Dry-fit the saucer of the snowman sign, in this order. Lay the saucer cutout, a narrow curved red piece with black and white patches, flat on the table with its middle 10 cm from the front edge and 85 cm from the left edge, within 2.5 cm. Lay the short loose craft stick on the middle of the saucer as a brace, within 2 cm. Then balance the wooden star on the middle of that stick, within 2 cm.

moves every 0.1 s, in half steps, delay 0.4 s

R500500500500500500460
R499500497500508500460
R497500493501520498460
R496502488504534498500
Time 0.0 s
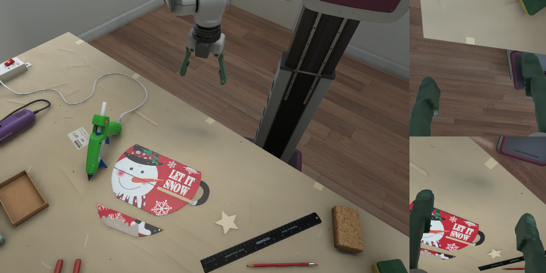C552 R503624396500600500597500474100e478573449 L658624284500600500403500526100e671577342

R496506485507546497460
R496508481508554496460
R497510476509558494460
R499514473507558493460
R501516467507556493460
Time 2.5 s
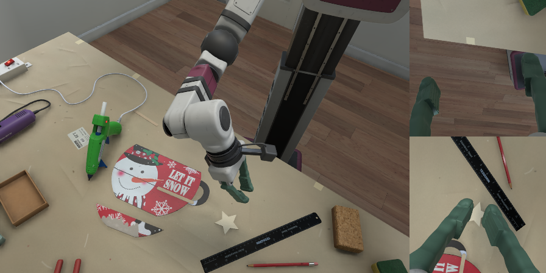C552 R527637312542588479452502412014e510592384 L658624284500600500403500526100e671577342

hold
hold
R500502500
R500510500e500508500 L500508500e500510500
R500522500e500522500 L500522500e500524500
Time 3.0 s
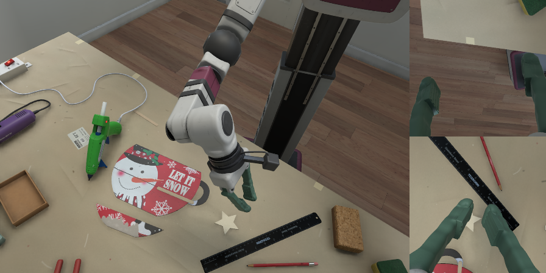C552 R527638309542587474446500416014e512591382 L658624284500600500403500526100e671577342

R500536500e500536500 L500536500e500536500
R498548499e500542500 L500548500e499544502
R498552499e502542501 L500554500e499546502
R500544500e500540500 L500546500e499542502
R502538501e500540500 L500538500e500540500
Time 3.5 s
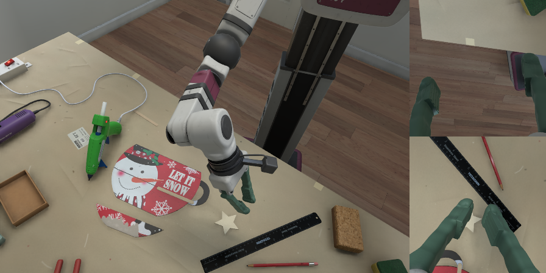C552 R527641309542587473446500416014e512594382 L658628284500600500403500526100e671579342

R501540503e500540500 L499538502e500540500
R499540502e500540500 L499538502e500540500
R500538500e500540500 L500538500e500540500
R500538500e500540500 L501538498e500540500
R500538500e500540500 L500538500e500538500
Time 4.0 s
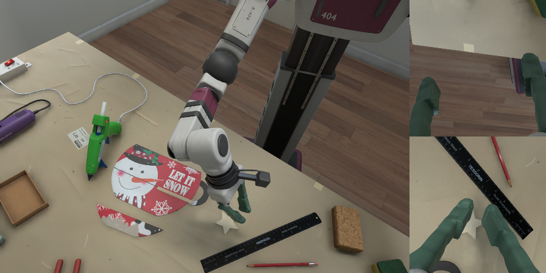C552 R527654308542587473446500416014e512605382 L658641284500600500403500526100e671591342

R500532500e498538499 L500532500e501536498
R500520500e497532501 L502520501e503530499
hold
hold
hold
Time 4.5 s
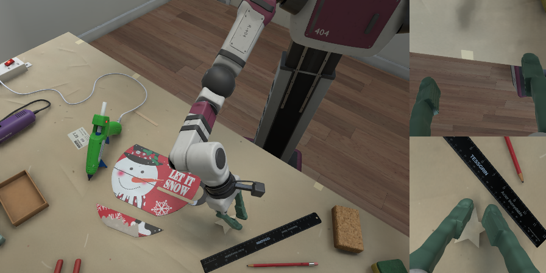C552 R527666308542587473446500416014e512617382 L658652284500600500403500526100e671602342

L499502502
hold
R501506498
R502518497500502500500 L500500500
R503528495
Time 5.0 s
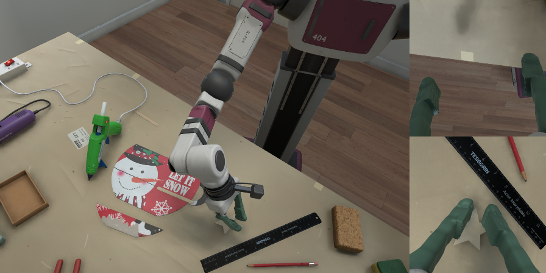C552 R527667308542587473446500416014e512621382 L658653284500600500403500526100e671606342

R503532495500502500500
R502528497
R501522498
R496514502502504501500
R487514508502512501500
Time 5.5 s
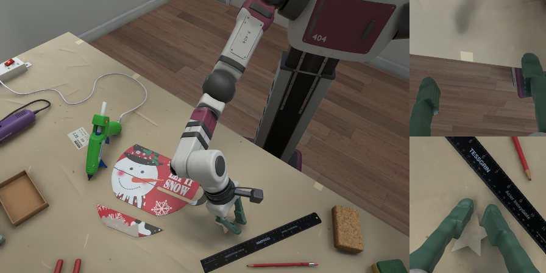C552 R528671308541587473445500416014e513621382 L658653284500600500403500526100e671606342

R481514514503520502500
R476514517505528503500
R472514519505532503500
R471514524505534503500
R473514525507534505500
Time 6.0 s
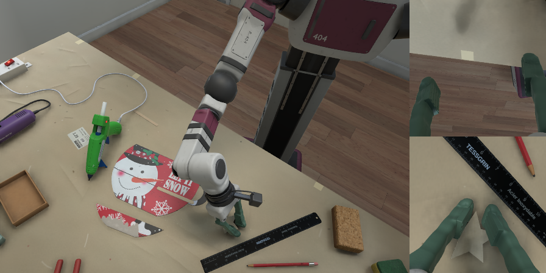C552 R528674307540587470440500420013e514622382 L659653284500600500403500525100e671606342

R478514524507534505500
R480514525507534505500
R482514526509534504500
R482514529510532502500
R486514531508532503500
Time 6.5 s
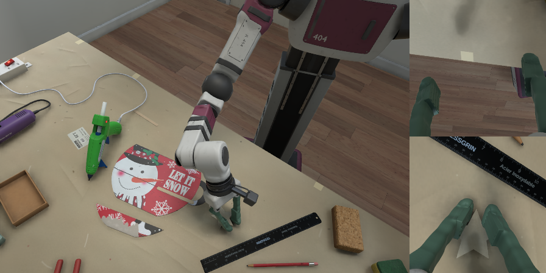C552 R523674310528588462419500441014e513629390 L659653284500600500403500526100e671606342

R490514532509534501500
R492514536512534501500
R493514542513532502500
R495514545512528501500
R498514549512524501500 L497498501
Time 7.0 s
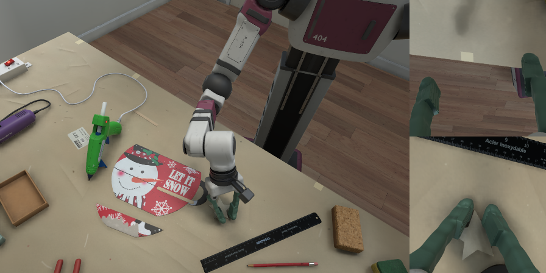C552 R521674315513590458405500469013e513634397 L658653284500600500403500526100e671606342

R499514550512518501500
R501514552513512499500
R502514553511508498500
R502514550510506500500
R502514550510504500500 L499498502
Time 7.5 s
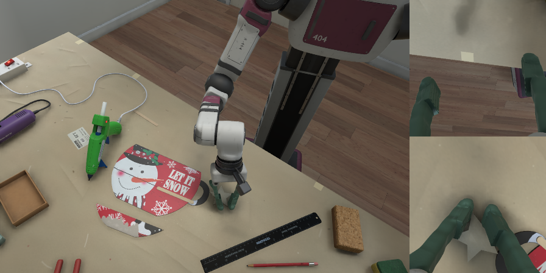C552 R520674324502592461400500494013e516638403 L658653284500600500403500526100e671606342

R501514552510502500500
R500514553510500500500
R498514552511500498500
R496514555511500498500
R495514553510502500500
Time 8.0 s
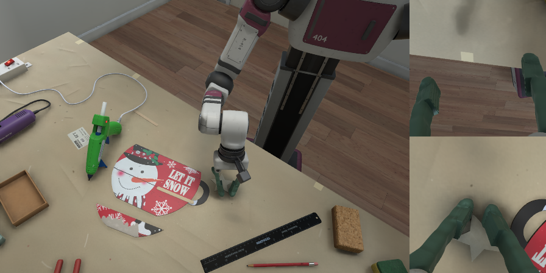C552 R522675334500594465400500500013e516641410 L658653284500600500403500526100e671606342

R495514553512504501500 L499498502
R492514553513504499500
R490514554511504498500
R490514554510506500500
R488514552510508500500
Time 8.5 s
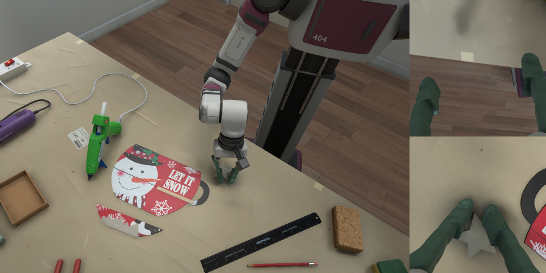C552 R522675344500595469400500500013e515643417 L659654284500600500403500526100e671606342

R486514556511510498500
R487514554511510498500
R488514552510512500500
R489514551510514500500
R490514554511514498500
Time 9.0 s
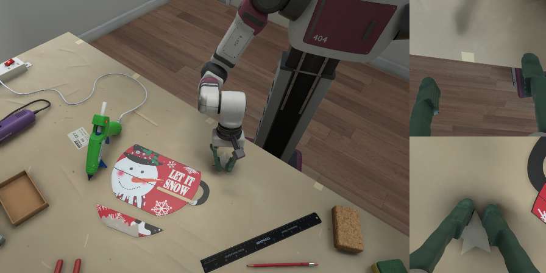C552 R520675354499597474400500504013e513643424 L659654284500600500403500526100e671606342

R489514558511514498500
R489514558511516498500
R492514558511518498500
R494514554509520497500
R494514554509522497500
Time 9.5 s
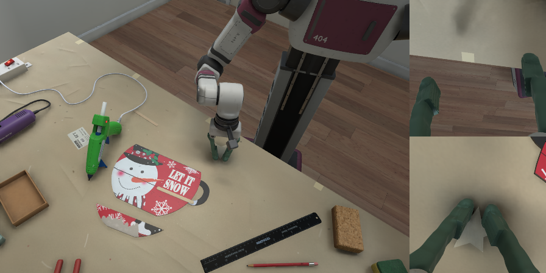C552 R518675364497598479401500514013e509642431 L659654283500600500403500526100e671606342

R496514558511524495500
R499514558511526495500
R500514556512528496500
R502514553511530495500
R504514554512532494500 L498498503
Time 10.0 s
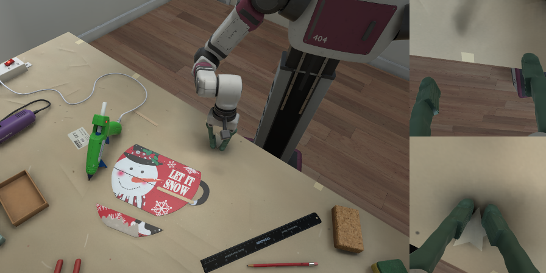C552 R517675375495599484405500531013e507640439 L659654283500600500403500526100e671606342

R507514553512532494500
R509514547509526494500
R506514533
R506514523505506496500
R506514519505504496500
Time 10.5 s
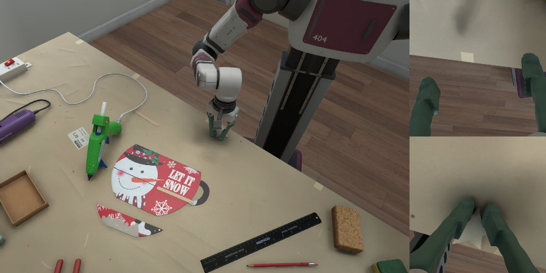C552 R517675385494599490416500554013e505638445 L658654284500600500403500526100e671606342

hold
hold
R504508515
R503502509
R501496506
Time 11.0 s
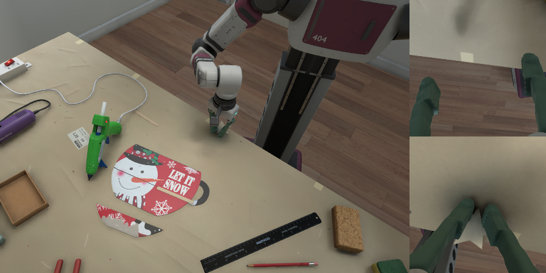C552 R517675388495600493421500561013e505637448 L658654284500600500403500526100e671606342

R499488502
R491476489499500502500
R480468472495498504540
R464470451490496508540
R446478434485496511540
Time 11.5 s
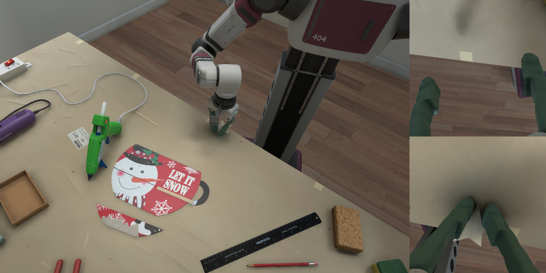C552 R518674389496600494421500561014e504637447 L658653284500600500403500526100e671606342

R437486422482494512540
R434494420481494514540 L500500500
R434500420481496514540
R435502418481496514540
R435500418481496514540
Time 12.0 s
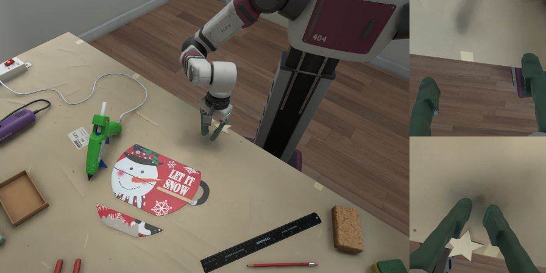C552 R508667377490598485419500559020e496632440 L658653284500600500403500525100e671606342

R434500420482496512540
R434500420482496512540
R435500418482498512532
R435500418482498512500
R435500418482496512500
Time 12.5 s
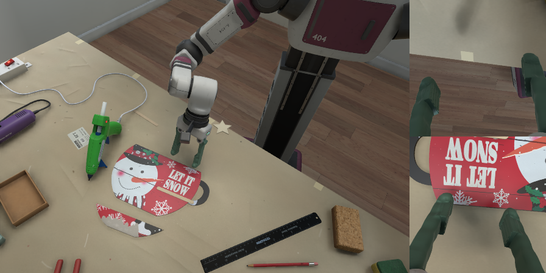C552 R490667354480593469417500555064e492629430 L659653284500600500403500526100e671606342

R435500418482496512500
R435500418481498514500
R435498421481498514500
R441498427482496512500
R453500441484496509500
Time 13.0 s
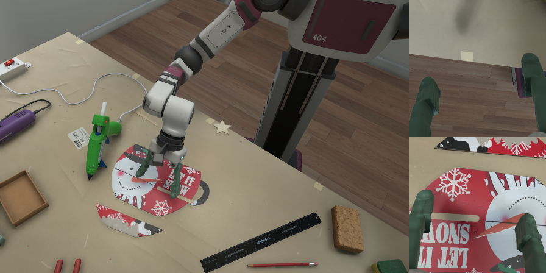C552 R471667331472584454415501553100e492626417 L658653284500600500403500526100e671606342

R467500456488498506500
R482500478
hold
R500502500499500502500
hold
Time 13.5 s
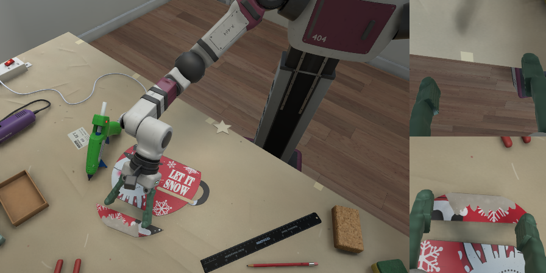C552 R456666312467574441414501550100e493620402 L658653284500600500403500526100e671606342

hold
R496520502500498500500
R492536502499498502500
R493536500
R498528499
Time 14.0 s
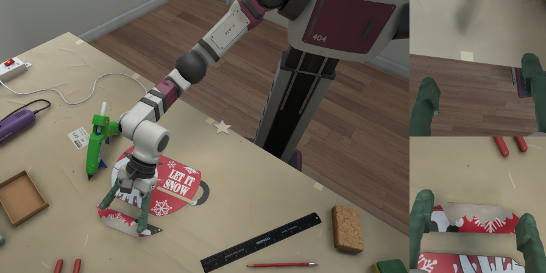C552 R454666310465572440413500550100e494619399 L658653284500600500403500526100e671606342

R500524500
R503524502
R515526496504494498500
R528526488506488495500 L495502497
R541526482508482496500
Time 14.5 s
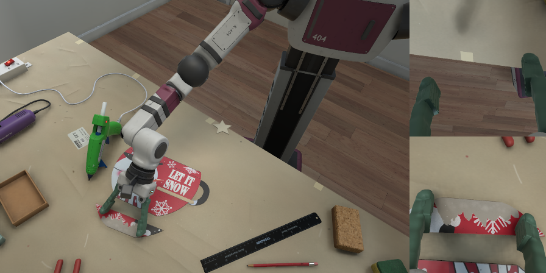C552 R453673310465571439413500549100e496619396 L658653284500600500403500526100e671606342

R551526479509478497500
R555526480509476494500
R556526483511474495500
R557526488512472496500
R557526491511470495500
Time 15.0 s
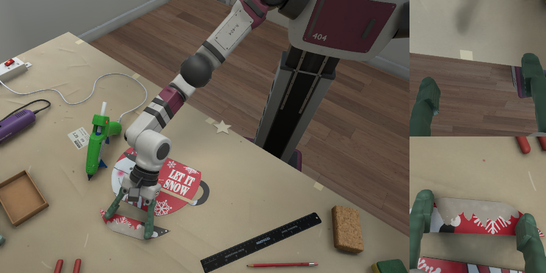C552 R458673307471572437409499541100e497619394 L658653285500600500403500526100e671606342

R557526495512470496500
R558526501512470496500 L495502494
R558526504514468497500
R556526507514468497500
R556526510513468499500 L498502496
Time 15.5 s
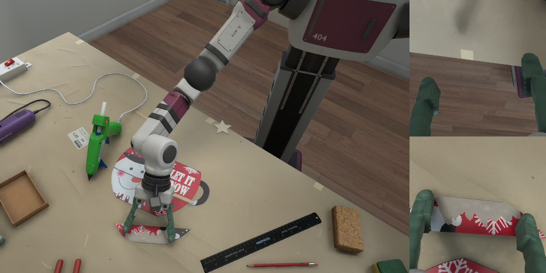C552 R472673302489576436401500517100e500619391 L659653285500600500403500525100e671606342

R558526511514468500500
R556526514516468501500
R555526516516468501500
R555526519515468503500
R553526522515470503500
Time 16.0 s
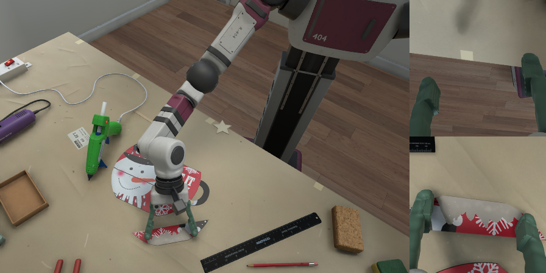C552 R486674303506582443401499489100e502620390 L659653284500600500403500526100e671606342

R546526522514472505500
R538526519512476504500
R523526513509486501500
hold
hold
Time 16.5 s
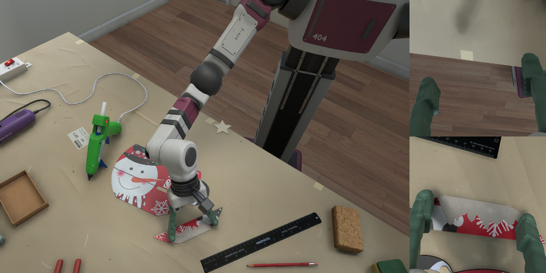C552 R500674306518588455407499462100e504621388 L659653284500600500403500526100e671606342

R517524514506488502500
R533524523508476503500
R541526528509468504500
R543526532509466504500
R543526537508464506500
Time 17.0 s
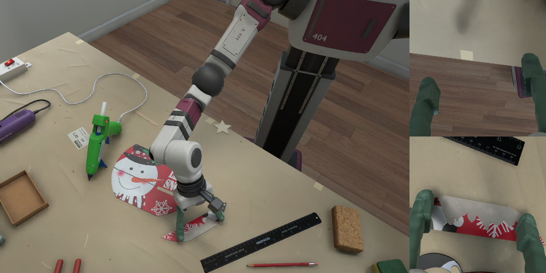C552 R504674308521589460411500454100e505621388 L659653284500600500403500526100e671606342

R540526540507462505500
R535526541507464505500
R533526544507464505500
R529524547503462502500
R527524548502462501500
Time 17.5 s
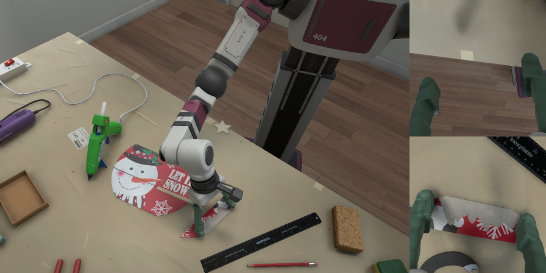C552 R515674315527592472429499430100e508624389 L659653284500600500403500526100e671606342

R521524551502464501500
R517524553502464501500
R513524555501464498500
R506524558501464498500
R501524562501464498500
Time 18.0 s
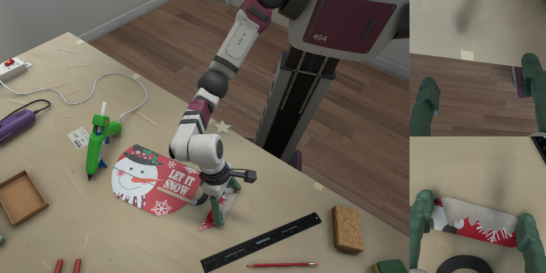C552 R523674325533593484457499410100e510629393 L659653284500600500403500526100e671606342

R498524562499464497500
R493524563501466498500
R488524562501468498500
R481524562501470498500
R477524562500472500500
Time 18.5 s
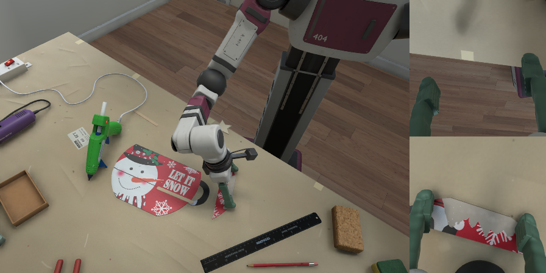C552 R526674339538592495489499401100e509632399 L659653284500600500403500526100e671606342

R473524559501476503500
R472524558499476504500
R467524558498476506500
R464526555499478509500
R462526554498480510500
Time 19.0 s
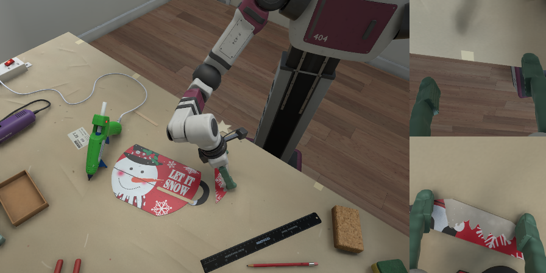C552 R523674353538592506517500401100e505634407 L659653284500600500403500526100e671606342

R460526555498480510500
R462526554496482509500
R464526555495486511500
R469526552495490511500
R474526545496492509500
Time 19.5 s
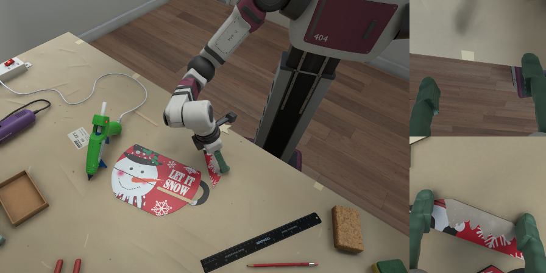C552 R516674366529595511537500407100e501634417 L659653284500600500403500526100e671606342

R481524531
R489524516500500500500
hold
hold
R499524512
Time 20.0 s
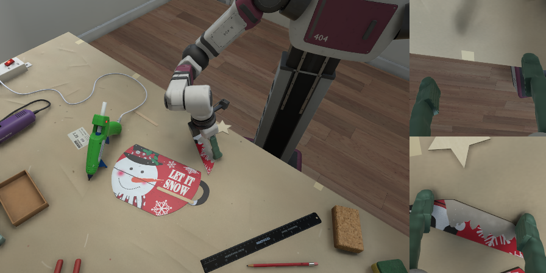C552 R510675377517598509547500412100e497633429 L659653284500600500403500526100e671606342

R507524515
R513524516
R516524516
hold
hold
L496500499
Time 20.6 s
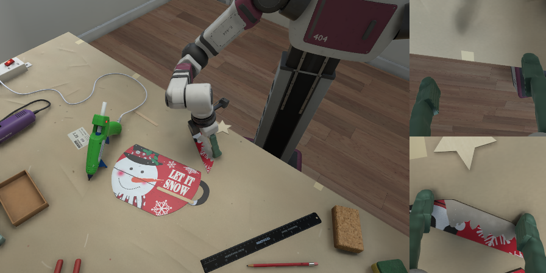C552 R510675378516598509547500412100e496633431 L659653284500600500403500526100e671606342

R505522506
R505520506 L498500499
R504512505e507496515 L498490499e500490500
R504494505e507480515 L498474499e500472500
R504474505e503464514 L497458498e498460499
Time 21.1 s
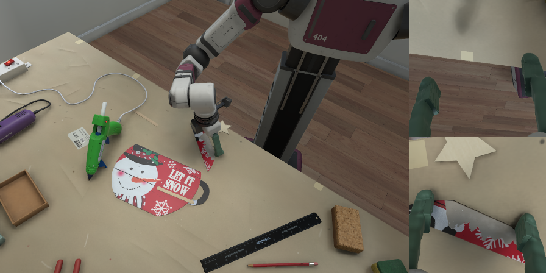C552 R511675379516598510547502412100e498634431 L659653284500600500403500526100e671606342

R502456504e497456508 L499452502e498456499
R501454503e498456503 L501454503e500458500
R500462500e501460503 L502464501e500460500
R501478498e505470503 L500480500e499470502
R500494500
